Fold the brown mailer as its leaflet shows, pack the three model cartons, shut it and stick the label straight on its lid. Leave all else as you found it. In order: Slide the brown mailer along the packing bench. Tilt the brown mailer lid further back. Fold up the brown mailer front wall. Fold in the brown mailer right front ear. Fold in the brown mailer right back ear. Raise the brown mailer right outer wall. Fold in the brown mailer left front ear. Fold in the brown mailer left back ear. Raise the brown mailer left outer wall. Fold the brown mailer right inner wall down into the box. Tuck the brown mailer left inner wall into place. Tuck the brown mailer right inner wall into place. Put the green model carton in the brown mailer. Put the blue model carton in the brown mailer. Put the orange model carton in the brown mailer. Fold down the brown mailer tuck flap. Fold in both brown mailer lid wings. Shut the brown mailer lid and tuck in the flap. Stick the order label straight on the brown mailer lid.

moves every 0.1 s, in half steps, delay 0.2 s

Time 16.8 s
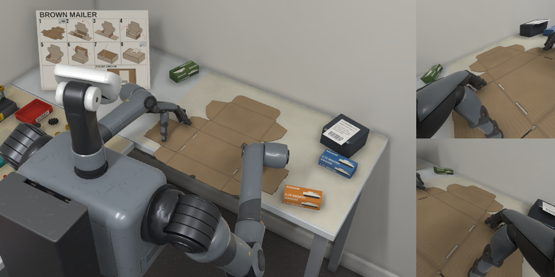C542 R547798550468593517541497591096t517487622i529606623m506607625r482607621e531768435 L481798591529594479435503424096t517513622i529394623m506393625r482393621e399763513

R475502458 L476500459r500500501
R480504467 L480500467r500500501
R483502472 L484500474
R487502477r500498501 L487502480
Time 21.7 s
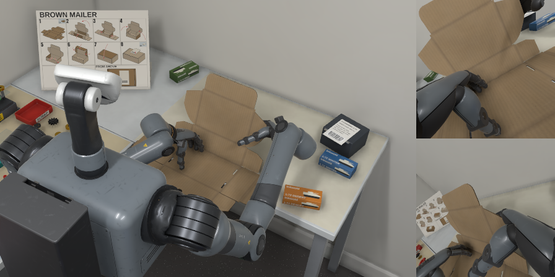C542 R539771559410540520531525592096t517487622i529605624m506607625r482607621e531763447 L496799559520598493446505416084t517504623i528404625m506403625r483403621e400774492

R521558546478518520500
R514542530484514512500 Lt500504500
R508522514
hold
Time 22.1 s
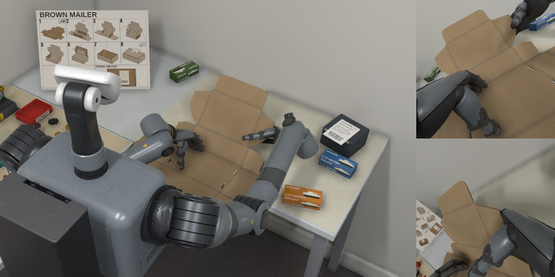C542 R543782569407527524535547581096t517487622i529605624m506607625r482607621e534753459 L496799559520598493446505416084t517503623i528404625m506403625r483403621e400775492

R501504504
Lt500503500
Lt500497500i500502500m500501500
Lt500492501i500505501m500503500
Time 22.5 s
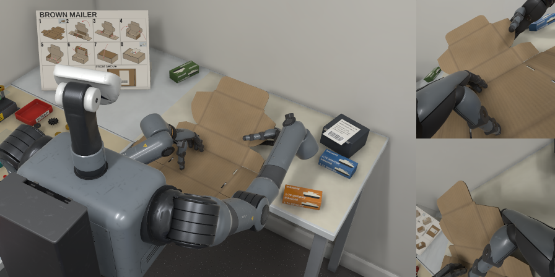C542 R544783570407527525536549580096t517487622i529605624m506607625r482607621e534751461 L496799559520598493446505416083t517503624i528404625m506403625r483403621e400774492

Lt500487501i500507501m500504500
R501504504
R503506506499500501500 Lt501490501
Lt501492501i500499500
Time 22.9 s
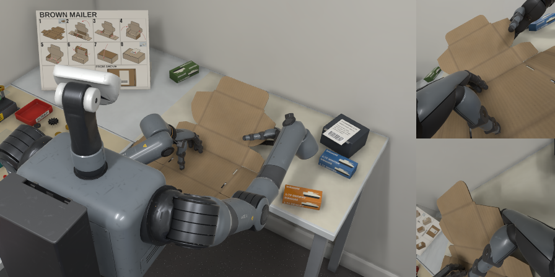C542 R544783570407527525536549580096t517487622i529605624m506607625r482607621e534751461 L495799559520598493445505416078t516501624i528409626m506404624r483402621e400775492

Lt500494500m500502500
Lt500496500i500497499
Lt500497500m500501500
L496516498t500498500i500497499
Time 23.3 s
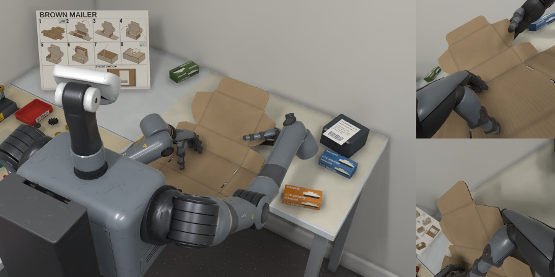C542 R544783571407527525535549579096t517487622i529605624m506607625r482607621e534750462 L495799559520598493445505416078t517501624i528409626m506404624r483402621e400775492

L496498496i500497500
L486486505499502499500t501500500i500497500m500499500r500501500e483496505
L462480524t500504500i500495500m500496500r500498500e468492513
L438484541t500508499i500497500m500493500r500495500
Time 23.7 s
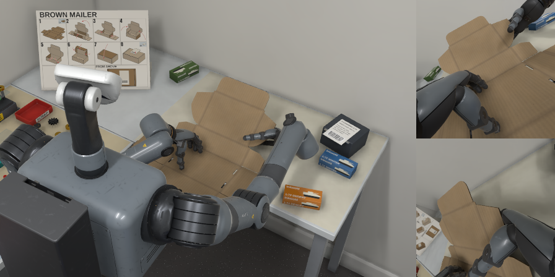C542 R545784571407527525535550579096t517487622i529605624m506607625r482607621e534750462 L495798558519598492445504416078t517500624i528406625m506405624r483403621e400775492

L424494551t500508499i500496500m500494500r500495500
L421496556
L420498558i500497500
L422504554i500498500
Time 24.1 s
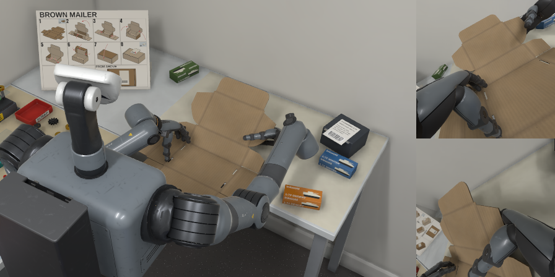C542 R544783571407527525535550579096t517487622i529605624m506607625r482607621e534750462 L482796568520598492445505417092t517508623i528400625m506398624r482398621e393773495

L424514551
L443522539
L471526519
R495486491504498496500 L493526504
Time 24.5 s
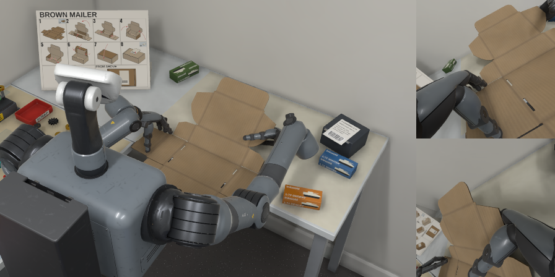C542 R544783571407527525535550579096t517487622i529605624m506607625r482607621e534750462 L464798580520598492445505417095t517509623i529398625m506397624r482398621e383770498

R485462473512492489500 L500530497
R475450455521486481500 L500534497499500501500r500499500
R469452446528482471500
R465462442531480469500i500502499 Lt500498501r500498500
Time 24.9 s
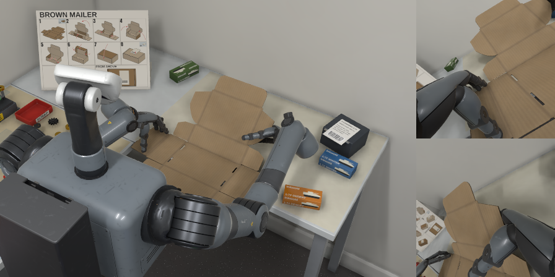C542 R542778567408530523535543583096t517487622i529605624m506607625r482607621e533754458 L464799581520598494445506417096t517511623i529398625m506397624r483399621e382770497

R463472442532482470500
R460482439529486473500 Lt500497501r500497500
R457492436526490476500 Lt500497501i500501500m500501500r500498500
R457498436519494482500i500503499 Lt500493502i500504501m500502501
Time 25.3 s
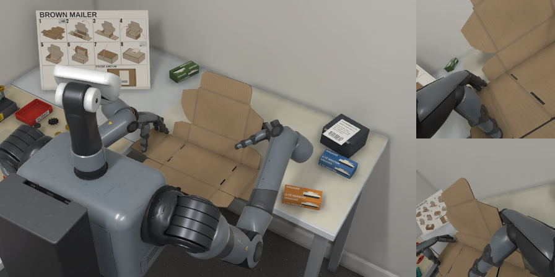C542 R535771553414546521531514594096t517487622i529604624m506607625r482607621e530765444 L464799581520598494445506417096t517510623i529398625m506398624r483399621e382770497

R457504436509494492500 Lt500494502i500502501
R459512438503494497500i500503499e480522434 Lt500496501m500501500
R461522441500494500500e494514426 Lt500497501i500499500
R461532443499492501500i500499500e491510429 Lt501497501
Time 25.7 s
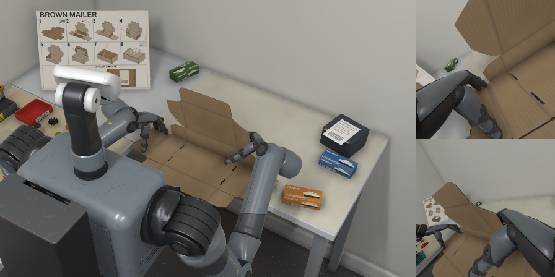C542 R526770538419553524528499596096t517487622i529608623m506608624r482607621e523773428 L464799581520598494444506417095t516510623i528400626m506397624r482398621e382770497

R462540448500492503500r500498501 Lt501494502i500499500
R472536461499494501500r500497502 Lt502492502i500501500
R485522484r500496502 Lt501494502i500501500
Rr501495502 Lt501496502i500498500
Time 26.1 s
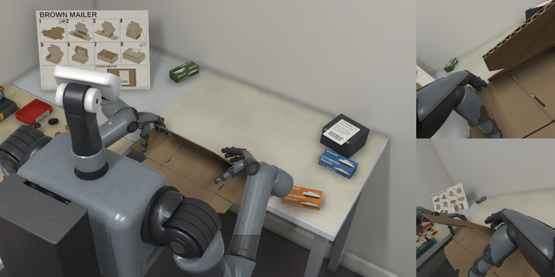C542 R518777525418553521524499597096t517487622i529606623m506607625r482610620e519776413 L464799581520598494444506417095t515511622i528400626m506398624r482398621e382770498

Rr501494502 Lt501493502i500497499
Rr501494502 Lt501492503i500499500m500502501
Rr501494502 Lt501489503i500502501m500503501
Rr501493501
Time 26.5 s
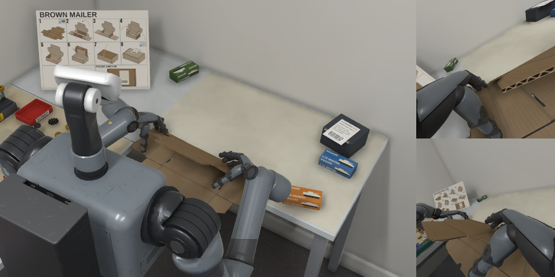C542 R517778523418553520523499597096t517487622i529607623m506607625r482609621e518777410 L464799581519598494444506417095t515511622i528401626m506398624r482398621e382770498

R510490523499500501500 Lt501493502i500501500m500502501
R528468553499504501500 Lt502495502i500497499
R544460577499506501500 Lt502496502i501495499m500501501
R550468587499508501500 Lt502497501i501494498
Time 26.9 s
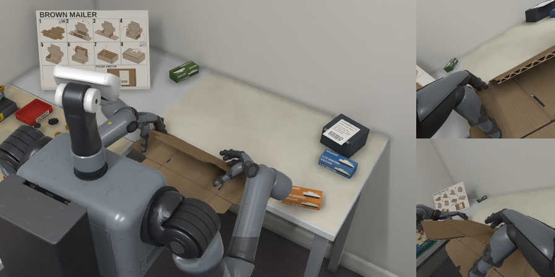C542 R519776526417553521523499597096t517487622i529607623m506607625r482604621e518776412 L464799581520598494444506417092t515510623i528405627m506397624r482397621e382770498

R553482593493508504500r500500501 Lt501497501
R556496596485508511500r500501500 Lt501498501i500496499
R562508590477508522500r500503499 Lt501496501i500496499
R568520579468512530500r500503499 Lt501494501i500498499
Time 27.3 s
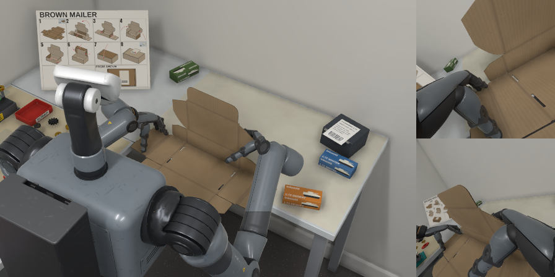C542 R529770544417551522528503596096t517487622i529607623m506607625r482603622e527772428 L464799581520598494444506417094t516511622i528403626m506398624r482397621e382770498

R572518545474512524500r500503499 L497518497t501495502i500499500
R577510494 L497490497t501497502
R581504458r500501500 L500466497497502503500i500498499
R581498444 L512448495500510503500t500502500i500497499m500498500r500499500
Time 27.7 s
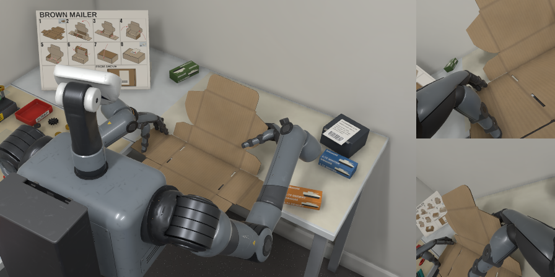C542 R545772555410540519531526592096t517487622i529607623m506607625r482607621e537761445 L463799581520598493444505417093t517508623i528400625m506397625r482397621e382770497

R559500434506496492500 L520454489503524506500t500505498i501495498m500496499r500497500
R524508426512490478500 L532472487504540510500t500505499i500495499m500495500r500497500
R493514419517486465500 L539486486504552513500m500497500r500498500
R478514414520482460500 L540488485504554516500
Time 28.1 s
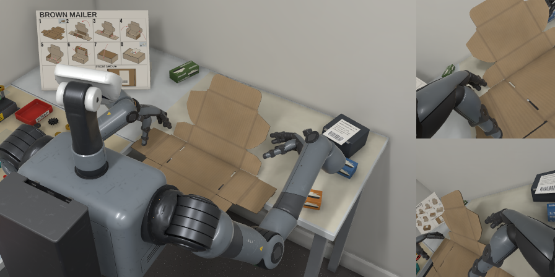C542 R558773543412543519531521593096t517487622i529607623m506607625r482607621e541760440 L466791579515598492434504425096t517511622i529396624m506395625r482394621e382767502

R474514413521480458500 L539488483504554516500
R472514411521480458500 L540488482505554514500
R472516411520482460500 L540488485505554514500
R469518411519482458500e461518411 L540488485504554513500
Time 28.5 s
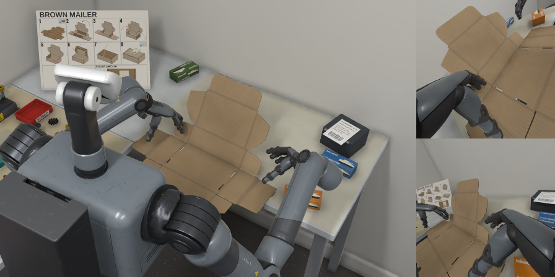C542 R554776524426565518522499597096t517487622i529607623m506607625r482607621e538767422 L474788576500600492410497457096t517512622i529394623m506393625r482393621e385761513

R477514431515484467500e466512434 L539490483504554513500
R489506467 L540490482505554514500
L542490483505554514500
L542490483505554514500
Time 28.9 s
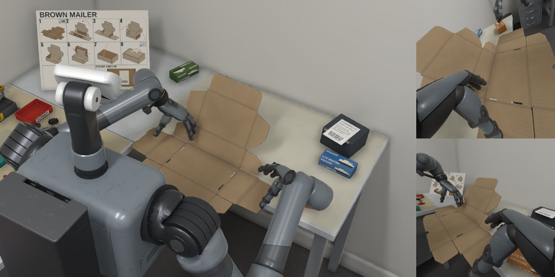C542 R549780508444581520509482598096t517487622i529607623m506607625r482607621e530771403 L482786572488599499401488496096t517512622i529394623m506393625r482393621e393754522

L539490483505552514500
L535490482504550513500
L527492485504540510500
L517496492503522506500
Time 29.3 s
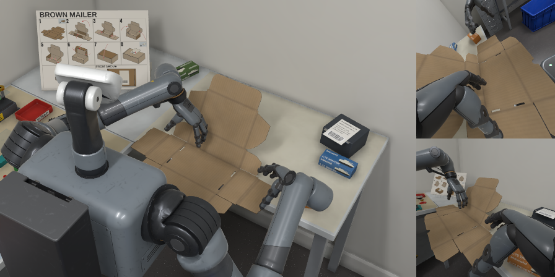C542 R549780508444580519508482598096t517487622i529607623m506607625r482607621e530771403 L490784569478597510409476534096t517513622i529394623m506393625r482393621e404746529

L506498497500508503500
hold
hold
hold
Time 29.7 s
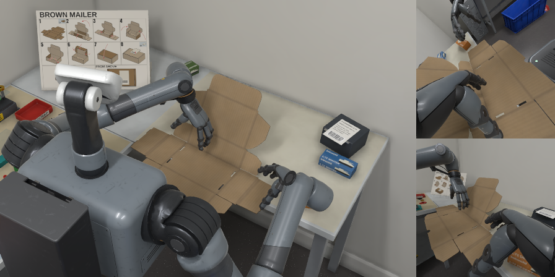C542 R549780508443580519508482598096t517487622i529607623m506607625r482607621e530771403 L494783567476596514417472548096t517513622i529394623m506393625r482393621e411743531

hold
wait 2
R500498497
R499498496
hold
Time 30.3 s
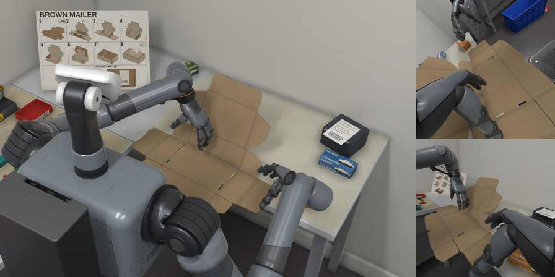C542 R549780508443580519508482598096t517487622i529607623m506607625r482607621e530771403 L493783568476596514416472547096t517513622i529394623m506393625r482393621e411743531

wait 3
Lt503499501i500499500
Lt528482503i501491496m500494499r500498500
Lt554452493i502479488m500483496r499489496
Lt556424473i503472481m500468488r498483493
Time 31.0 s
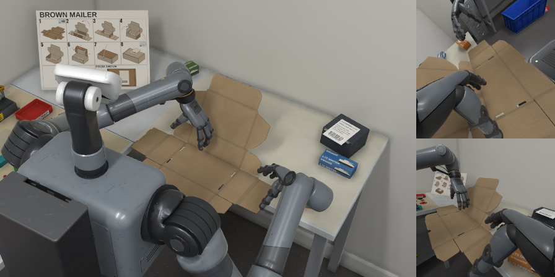C542 R549780508443580519508482598096t517487622i529607623m506607625r482607621e530771403 L493783568476596514416472547096t517513622i529393623m506393625r482393621e411743531

Lt524412456i503473479m500468484r497469480
Lt490430459i502483485m500475482r498479485
Lt478460477m500488490r499488490
Lt488487493m500494494r500497497
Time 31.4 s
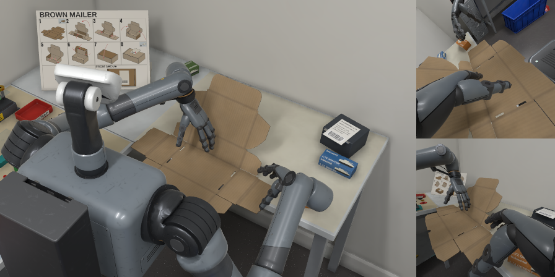C542 R549780508443580519508482598096t517487622i529607623m506607625r482607621e530771403 L493783567476596514416472547057t583439598i532368608m506362614r480373612e411743531

Lt492499503i499506505m500515512r500504504
Lt493509511i499512511m500565522r504539519
Lt485515516i497523517m500602491r508587504
Lt477519514i498520513m500587448r508592459
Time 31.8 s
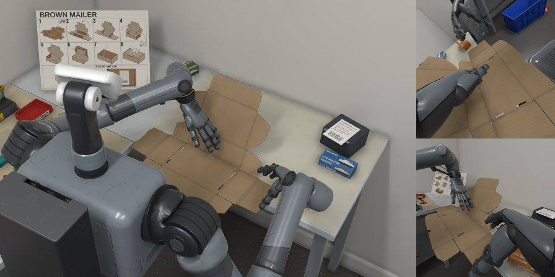C542 R549780508443580519508482598096t517487622i529607623m506607625r482607621e530771403 L493783567476596514416472547027t563401577i533361601m506353607r479362603e411743531

Lt481512508r504558442
Lt488506501i499509504m500508470
Lt496504502
Lt498503502m500500495r500500494
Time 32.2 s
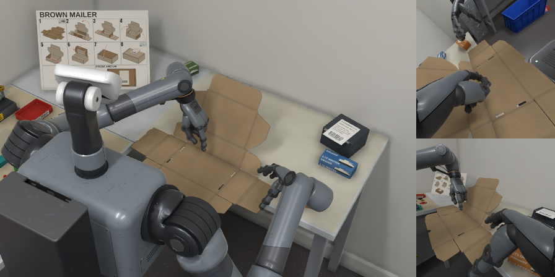C542 R549780508443580519508482598096t517487622i529607623m506607625r482607621e530771403 L493783567476596514416472547000t540419594i530385618m506460575r487463577e411743531

Rt502501501i500501500 Lt499502501r500498496
Rt527518503i501509496m500506499r500502500 Lr500498497
Rt554548493i502519490m500519496r499511496
Rt556575474i503530479m500530489r498524488
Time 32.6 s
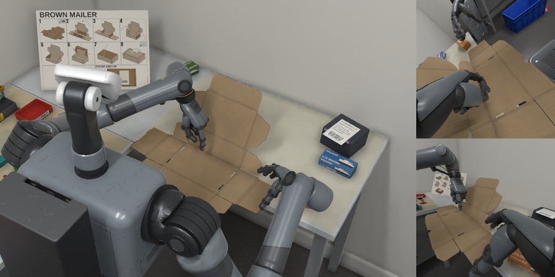C542 R549780508443580519508482598096t519488622i529608623m506607625r482607621e530771403 L493783567476596514416472547000t536422595i530390620m506460565r487463560e411743531

Rt525588456i503526478m500535481r497526484
Rt487573458m500525482r498523482
Rm500513489
Rt482516492i500499500r499507493
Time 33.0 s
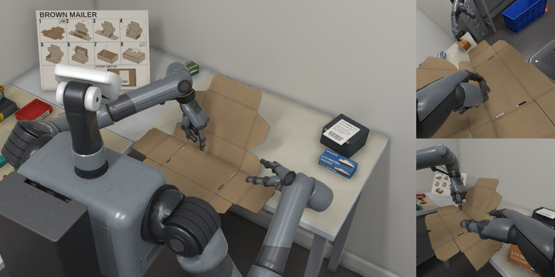C542 R549780508443580519509482598061t583561599i532636604m506639614r480630610e530771403 L493783567476596514416472547000t536422595i530390620m506460565r487462560e411743531

Rt493500504i500498502m500486511r500497503
Rt495490512i498487511m500431522r504461521
Rt489483516i498483513m500396490r508412508
Rt479480514i498481512m500414451r508404463
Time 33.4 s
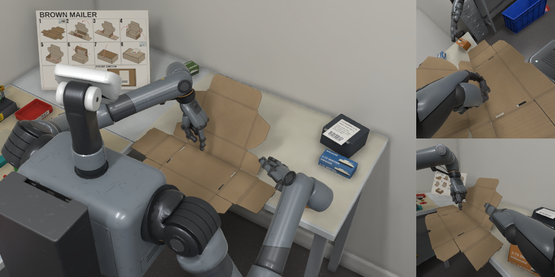C542 R549780508443580519509482598024t559602576i532636604m506648606r478642599e530771403 L493783567476596514416472547000t536422595i530390620m506460565r487462560e411743531

Rt482484511i498486507m500459443r504439443
Rt489494502i499493502r501482458
Rt496496502i500499499
Rt497498501i500502498m500500496r500500494
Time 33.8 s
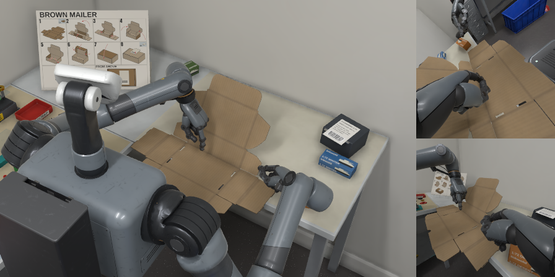C542 R549780508443580519509482598000t539580595i529609622m506541571r487536570e530771403 L493783567476596514416472547000t536422595i530390620m506460565r487462560e411743531

R490508490500502503500i500503498r500501495 L499514499
R466526463497510511500t499499499i500503498 L495552494500504500500
R443542441492516518500i500504497r500501498 L492574491499506499500
R435548432491518522500t500500499i500504497 L492560494
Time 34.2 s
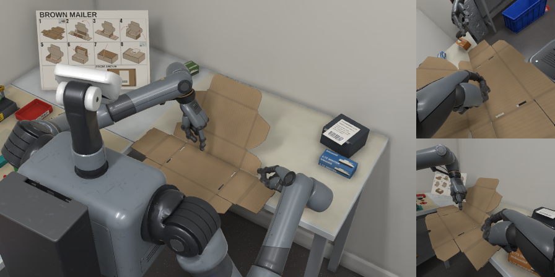C542 R548780507443580520509483598000t535578595i529606623m506540565r487536561e529771402 L493784567476596514416472547000t536422595i530390620m506460565r487462560e411743530

R435548432491518522500 L494540500
R436548431492518521500 L497534503
R440550438492518521500 L497530503
R445560455495516521500 L496530501503500503500
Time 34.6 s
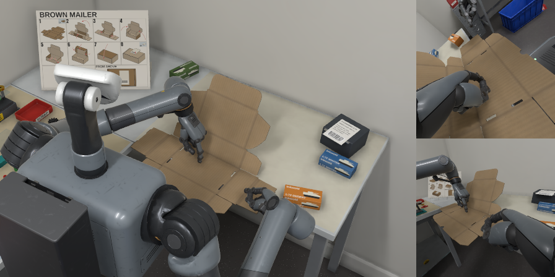C542 R535789494434572523524491597000t535577594i529606623m506540564r487537559e512773387 L492796567477596514417473550000t536422595i530390620m506460565r487462560e410747528

R454572483496512520500 L497530503503500506500
R464586511501508518500e482498492
R463580534502506514500e498504507 Li500501501
R446546547e504502504
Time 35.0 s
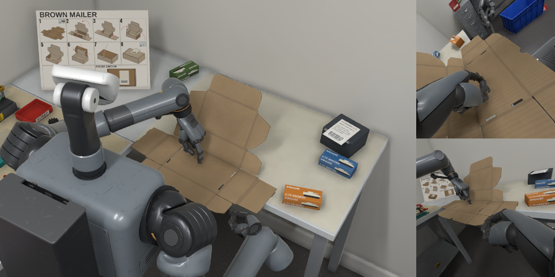C542 R522801484427562529536498593000t535577594i529606623m506540564r487537559e495770377 L492797567481597513417477550000t536422595i530390620m506460565r487462560e410747527

R426512555501502501500e494502505
R417498558e490506510
R429488550499500499500e498504507
R461468525499498496500i500504497e504498496
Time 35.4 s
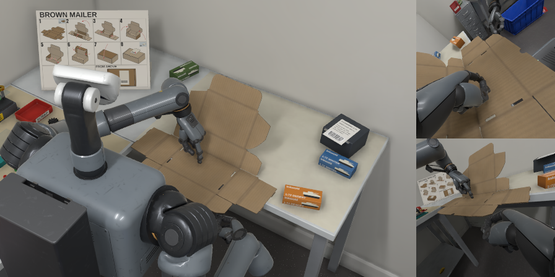C542 R510812493424557532539499592000t535577594i529606623m506540564r487537559e495771378 L492797567481597512417478551000t536422595i529390621m506460565r487462560e410747527

R486454508496494490500i501504496
R494450508491488481500i501505496
R495448521491486473500i501504496
R495450532490484468500i501505496 Li500499500
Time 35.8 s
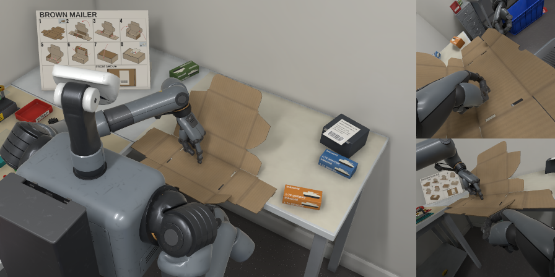C542 R500806498426560530538499593000t535577594i529607623m506540564r487537559e495771378 L492797567481598512417478551000t536422595i529391621m506460565r487462560e410748527

R497454538489482464500
R505460544489478461500i501505498 Li500499500
R512464546492476461500i501507497 Li500499500
R518470549493474463500
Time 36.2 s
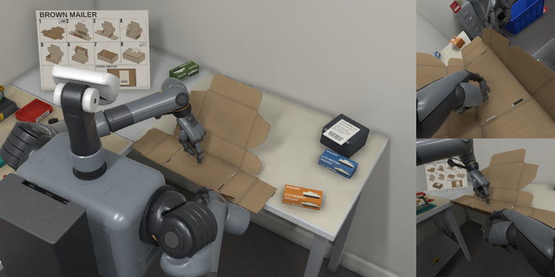C542 R499796502439577518528499596000t535577594i529608620m506540564r487537559e501774384 L492797567481597512417478551000t536422595i529390621m506460565r487462560e410748528

R521476549494472464500i501506498 Li500499499
R528484548496472469500i501506498 Li500498499
R535492544498472474500i500501501e554492564
R539496543499472482500e547490557 Li500499500
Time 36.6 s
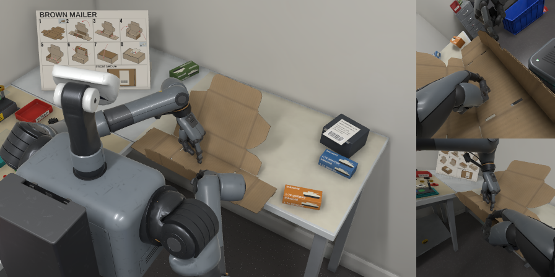C542 R501790510460591505509499600000t535577594i530611619m506540564r487537559e515776400 L492797567481597512417478551000t536422595i530390621m506460565r487462560e410748527

R541502541499472484500i500503499 Li500501500
R542510543501474486500i500502499
R544518541502474487500
R544524541502474487500i501505499
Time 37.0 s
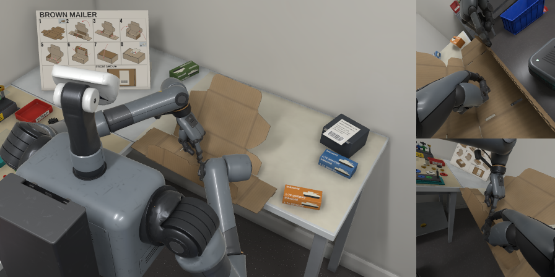C542 R508788518475597498487499599000t535577594i529608621m506540564r487537559e526774412 L492797567481597512417478551000t536422595i530389621m506460565r487462560e410748527

R538524535500480489500
R522514521500490494500 Li500501501
R504504502499504501500
R485492481495524510500i501505498
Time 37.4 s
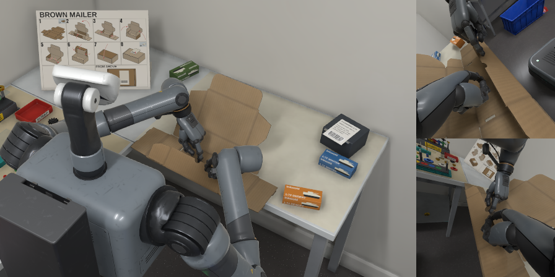C542 R515792525484599496468499595000t535577594i529609621m506540564r487537559e533770420 L492797567481597512417478551000t536422595i530390620m506460565r487462560e410748527

R469486463494536514500
R459490456495540518500
R459498453495540521500 L497526500
R464508455498536527500e416522436
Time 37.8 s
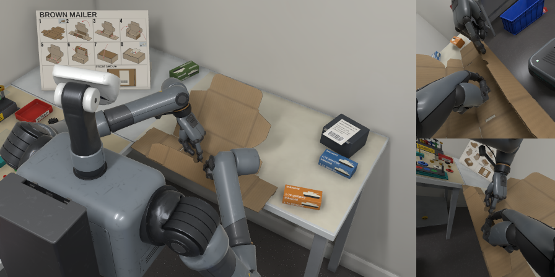C542 R511790521478598497480499598000t535577594i530611620m506540564r487537559e529772415 L492797567481598512417478551000t536422595i530390621m506460565r487462560e410748527

R475512461499524523500e424514442
R493512471501498507500i500499500e477500464
R509508481503474492500i500498501e526492484
R522506485502462482500i500497501e547488498
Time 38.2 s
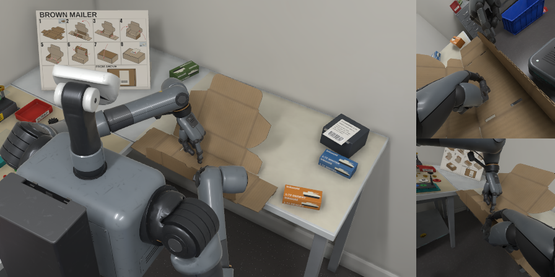C542 R502790510462592504505498600000t535577594i530613620m506540564r487537559e514776400 L492797567481597512417478551000t536422595i530390620m506460565r487462560e410748527

R523504487504458477500
R523504487504456477500
R522504485504456477500
R522504485504456477500
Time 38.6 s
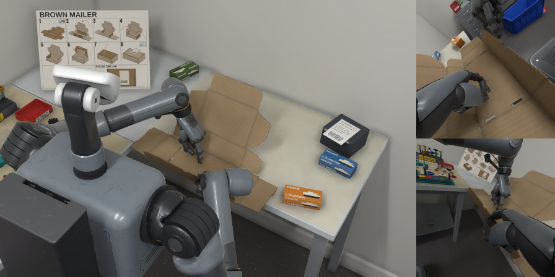C542 R506791506475597498477496597000t535577594i530610621m506540564r487537559e525773400 L492797567481597512417478551000t536422595i530390621m506460565r487462560e410748527

R519504488504464480500
R513502496502480490500
R504502502
hold
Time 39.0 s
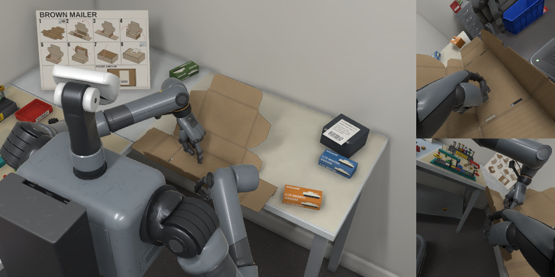C542 R510791502491600496452499588000t535577594i529610621m506540564r487537559e532770400 L492797567481597512417478551000t536422595i530390621m506460565r487462560e410748527

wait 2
Li500502501
R504504507
R504506507
hold
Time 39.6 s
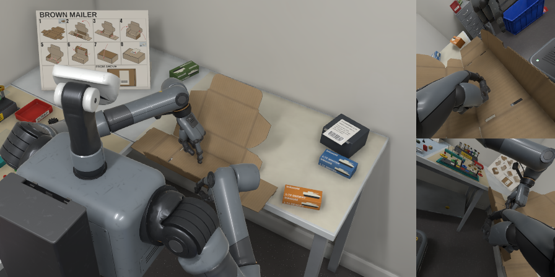C542 R510791502492600496449499586000t535577594i530610621m506540564r487537559e533769400 L492797567481597512417478551000t536422595i530390621m506460565r487462560e410748527

hold
R511502503499496499500
R544500500499478493500
R581498496499458487500
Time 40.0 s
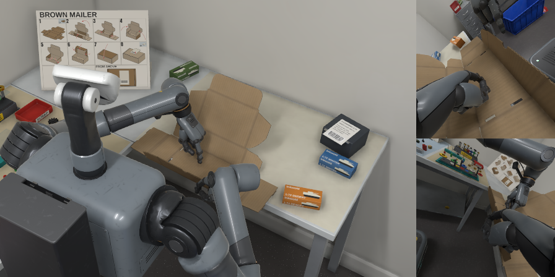C542 R511791503492600496449499586000t535577594i530610621m506540564r487537559e533769400 L492797567481597512417478551000t536422595i530390621m506460565r487462560e410748527

R601496494498448486500
R598496497499450487500e553464527
R576498514500468492500
R550500533499486496500 Li500501500
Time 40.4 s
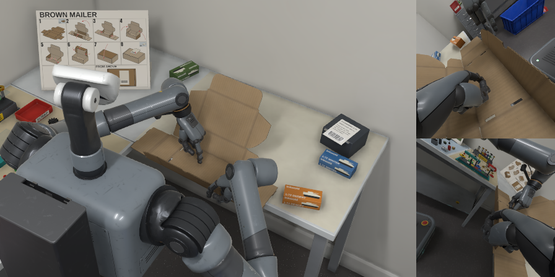C542 R525791501501600495429505570000t535577594i530610621m506540564r487537559e543763403 L492797567481597512417478551000t536422595i530390621m506460565r487462560e410748527

R536496545
R531494548
R522498550500500500500
R514502553
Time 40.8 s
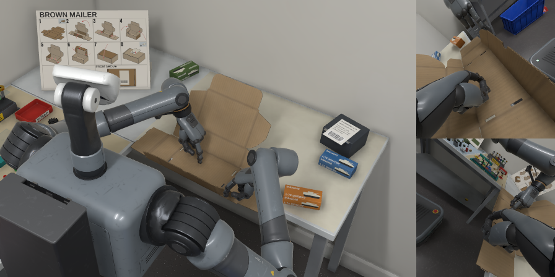C542 R537790506506600495419508558000t535577594i530610621m506540564r487537559e549759411 L492797567481597512417478551000t536422595i530390620m506460565r487462560e410748527

R501504554
R487504553i500501500 Li500502501
R473502547
R463502537
